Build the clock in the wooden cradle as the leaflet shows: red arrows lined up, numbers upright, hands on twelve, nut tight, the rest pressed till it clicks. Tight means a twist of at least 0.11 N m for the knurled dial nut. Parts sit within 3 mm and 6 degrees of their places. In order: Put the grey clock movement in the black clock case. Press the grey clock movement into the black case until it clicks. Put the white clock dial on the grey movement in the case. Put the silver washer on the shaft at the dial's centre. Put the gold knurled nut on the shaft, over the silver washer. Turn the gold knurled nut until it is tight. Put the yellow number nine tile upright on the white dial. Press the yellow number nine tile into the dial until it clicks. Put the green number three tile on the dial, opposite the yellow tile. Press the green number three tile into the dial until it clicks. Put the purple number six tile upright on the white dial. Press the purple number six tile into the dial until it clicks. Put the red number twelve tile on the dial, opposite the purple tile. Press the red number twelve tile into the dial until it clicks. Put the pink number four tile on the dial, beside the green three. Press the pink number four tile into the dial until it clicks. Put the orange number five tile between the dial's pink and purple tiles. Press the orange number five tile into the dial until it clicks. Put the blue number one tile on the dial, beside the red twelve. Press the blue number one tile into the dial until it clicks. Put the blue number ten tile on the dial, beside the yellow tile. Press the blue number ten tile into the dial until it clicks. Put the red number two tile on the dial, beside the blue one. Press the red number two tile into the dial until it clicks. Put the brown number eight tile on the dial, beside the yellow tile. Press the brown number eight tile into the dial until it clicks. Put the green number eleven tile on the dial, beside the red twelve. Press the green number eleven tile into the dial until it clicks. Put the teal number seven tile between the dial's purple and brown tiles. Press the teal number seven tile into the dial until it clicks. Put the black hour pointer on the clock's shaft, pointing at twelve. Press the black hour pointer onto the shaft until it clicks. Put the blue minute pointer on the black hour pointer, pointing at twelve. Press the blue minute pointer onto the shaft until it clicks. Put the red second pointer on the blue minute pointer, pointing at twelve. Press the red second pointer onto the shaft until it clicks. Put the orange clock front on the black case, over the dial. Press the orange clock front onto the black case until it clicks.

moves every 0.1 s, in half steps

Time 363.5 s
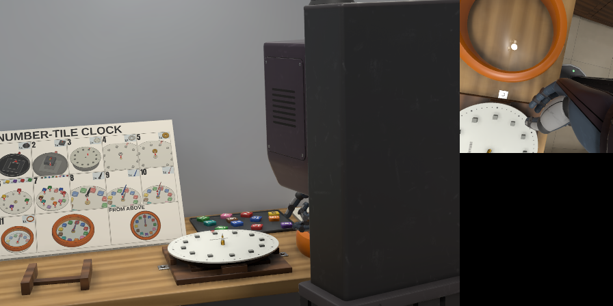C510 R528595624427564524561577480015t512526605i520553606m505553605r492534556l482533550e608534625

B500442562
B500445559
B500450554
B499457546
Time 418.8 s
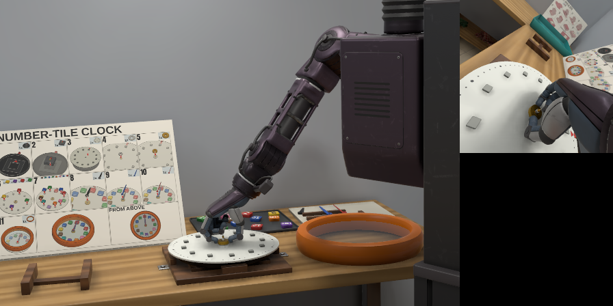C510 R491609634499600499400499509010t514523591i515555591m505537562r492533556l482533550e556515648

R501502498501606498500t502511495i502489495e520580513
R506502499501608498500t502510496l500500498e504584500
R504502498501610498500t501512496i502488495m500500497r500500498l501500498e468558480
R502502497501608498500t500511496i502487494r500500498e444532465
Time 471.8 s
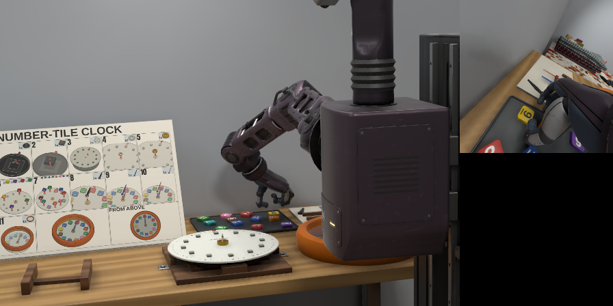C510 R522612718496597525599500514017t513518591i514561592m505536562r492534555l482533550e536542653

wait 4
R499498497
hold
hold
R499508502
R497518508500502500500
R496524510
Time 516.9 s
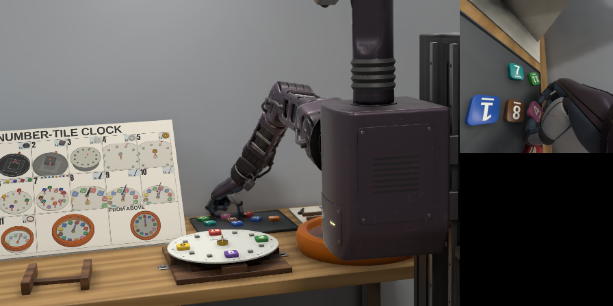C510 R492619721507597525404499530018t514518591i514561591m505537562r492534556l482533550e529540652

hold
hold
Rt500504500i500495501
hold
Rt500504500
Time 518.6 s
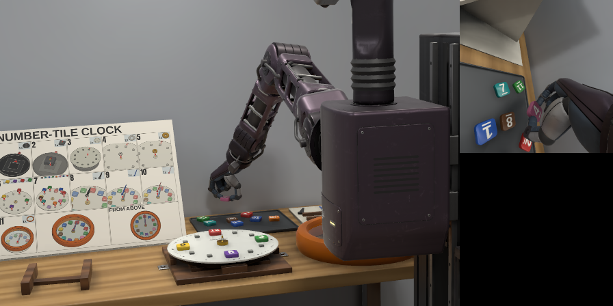C510 R494604713516597521422499563011t515522591i515555592m505537555r492533550l482533544e528520647

R513454423498574499500t500509497i501491496m500501498r500501498l500501498
R515474412498574499500t501510496i502489495e449432446
R516490404498574499500t500512495i502488494e451450450
R519498398500574500500t501513494i503487493r500501499l500501500e452462453
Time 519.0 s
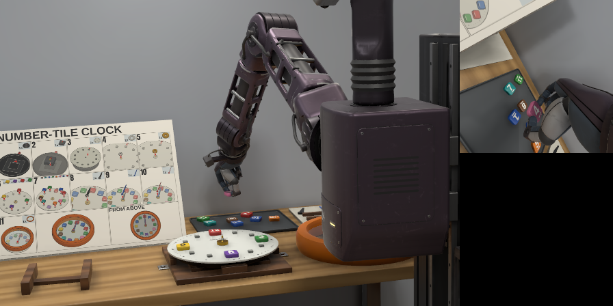C510 R497599695523597510464499593012t514522591i514555591m505538553r492534548l482534543e520504636

R522502393498574499500e451470457
R521502395498574499500e470480472
R521502395498574499500r499501499e503492495
R520502397498574499500e515502507
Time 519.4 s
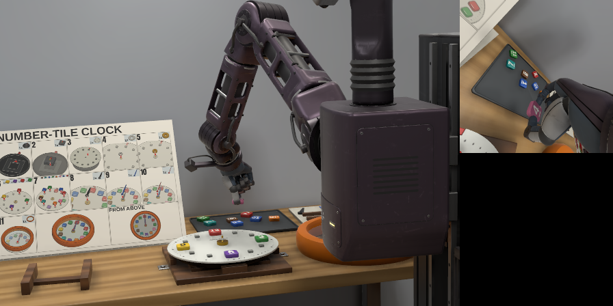C510 R501599673525597497516499599011t514523590i516555592m505538553r492535547l482535543e515499630

R520502397498574499500e506504506
R519502398498574499500e507510511
R518502396497576501500e507510511
R520504397497576501500
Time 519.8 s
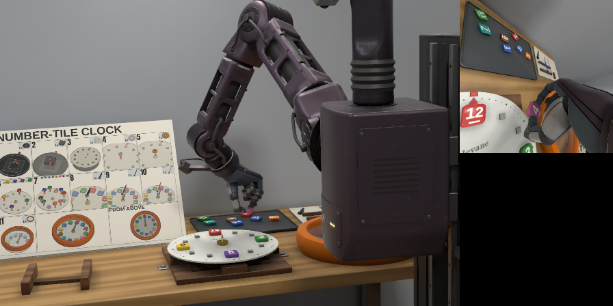C510 R505599655521597486558499581011t514523590i516555592m505538553r491536547l482535543e517499631

R519506398497574501500
R518512400500574500500
R516522411499570502500
R515528424499562502500
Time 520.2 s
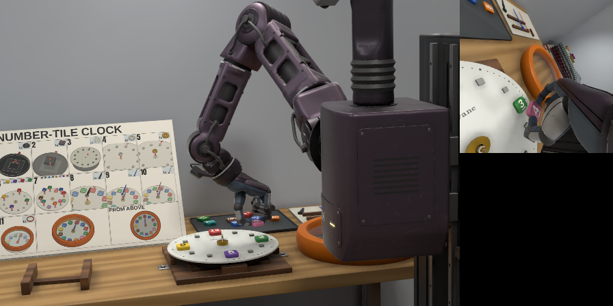C510 R509602633510597477593499537011t514523590i516555592m505538553r491536547l482535543e516501632

R509528444497546501500
R505522465497530501500
R501512484499514502500t502510496i500488495
Rt502506498i499492497r500501500
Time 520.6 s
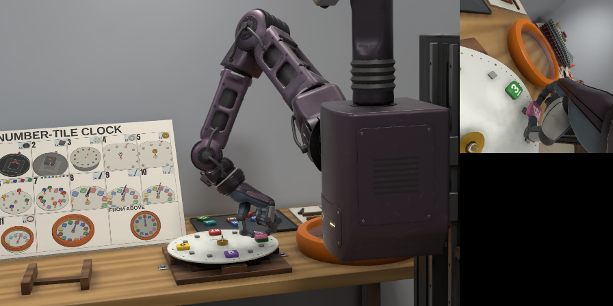C510 R510605626505597475598500519011t515522591i515555592m505538553r491536547l482535543e515504634

Rt501505498i499494497
R500500500500500500500
hold
hold
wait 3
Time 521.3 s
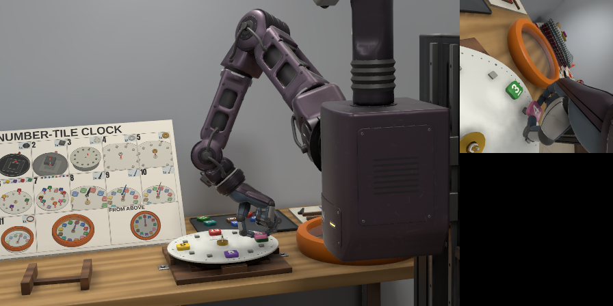C510 R510605627505597475598500519012t516522591i514556591m505538553r491536547l482535543e515504634

R502506501503494499500
R504512500504490500500e481502493
R504518500506486501500e476506492
R503520499506486501500
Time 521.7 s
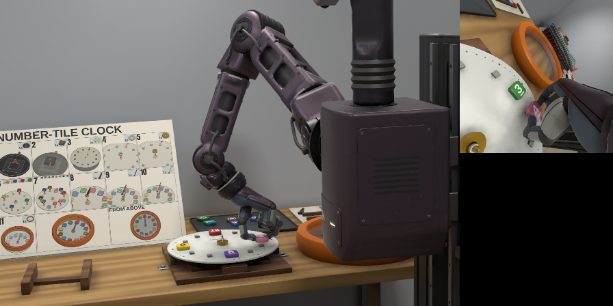C510 R511608627506597477597499526012t516522591i514556591m505538553r491536547l482535543e512504633

R501518498
R501512498502498501500
Ri501493498
Ri501494498
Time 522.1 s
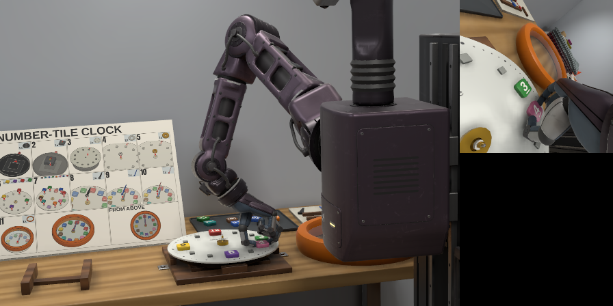C510 R511610627507598479596500529012t515522590i514556591m505538553r491536547l482535543e510506633

Ri501493498
Rt499505498i501494498
hold
Rt500502499i501497499
Rt501500500i500499500
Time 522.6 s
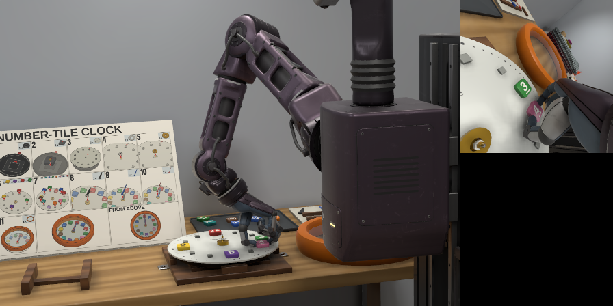C510 R511610627507598479596500529012t515522590i515556591m505538553r491536547l482535543e510506633

Rt500498500i500502500
Rt499495501i499504500
hold
Rt500498500i500503500
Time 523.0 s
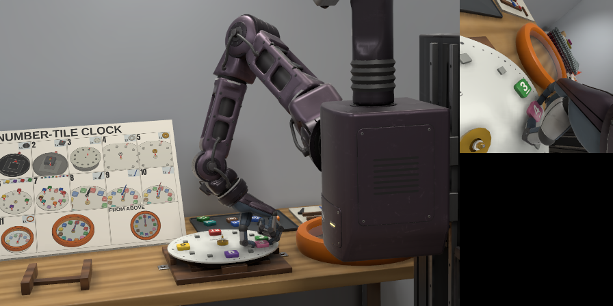C510 R511610627507598479596500529018t515518591i514559592m505538553r491536547l482535543e510506633

Rt500500499m500499503r500500501l500500501
Ri500501500
R498492499t499500500m500500505r500497503l501498503
R500480500t499500500m500500505r500497504l500499503
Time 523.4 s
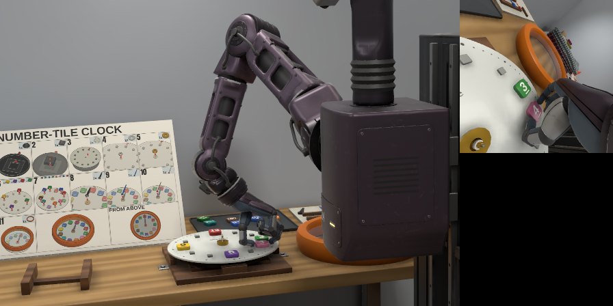C510 R511609627507598479596500529018t515518590i514561592m505537557r491535549l482534545e510506633

R507476500m500500505r500499505l501497503
R519486503m500500504r500500504l501498503
R524496508r500500503
R522504507
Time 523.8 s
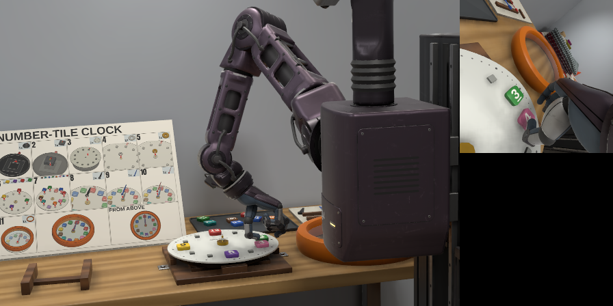C510 R514607629506598479596500529018t514518590i514561592m505537562r492534554l482532548e514503632

R517508503r500500502l500500501
R509512501
R502516501l500501501
R498518499
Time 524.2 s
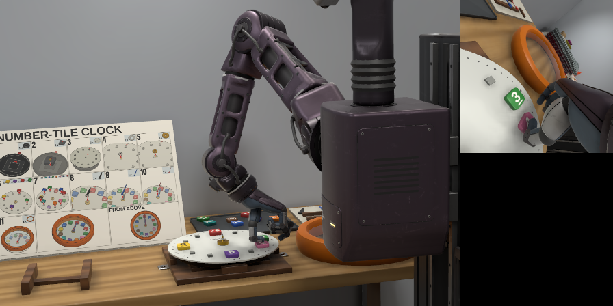C510 R516609629506598479596500529017t513519589i514561592m505537562r492534555l482532549e513504633

R501518498
R501516498
Rt502498504
Rt502497504
Rt502496505
R504512498
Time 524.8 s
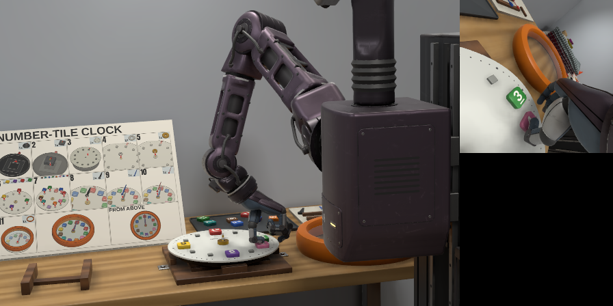C510 R516610629505598480596501529016t512520587i514561592m505537562r492534556l482533550e513505634

R502498497t503496506
R502484501t503495506
R502466515499492497500t503496505
R502454534499480497500t502497502
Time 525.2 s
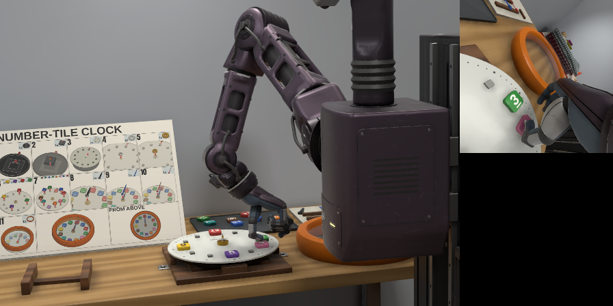C510 R516606631506598479595501531020t515516593i514561592m505537562r492534556l482533550e516502632

R504456561499468497500t499502498
R504468588500460500500t498503497e521480492
R503482604500454500500
R505492609498452499500
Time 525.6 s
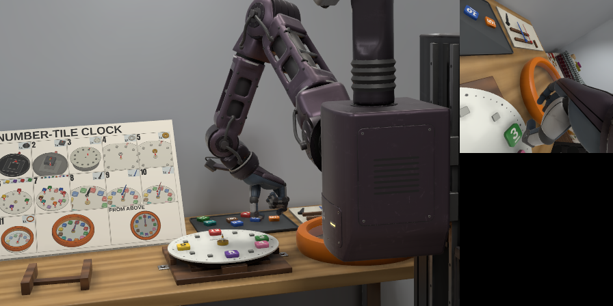C510 R517599647512597481584500554019t514517591i514561592m505537562r492534556l482533550e521497631

R504498611499452497500
R505500609501454498500
R505500609501452498500
R505500609501452498500
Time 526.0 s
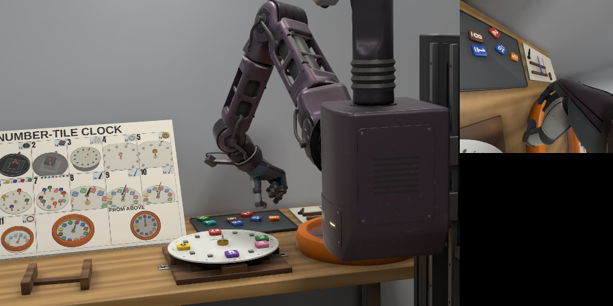C510 R518599670519597485562500579018t514518591i514561592m505537562r492534556l482533550e525500635

R504500611500452500500
R505502609502452501500
R506514607503450499500
R504528602501450498500
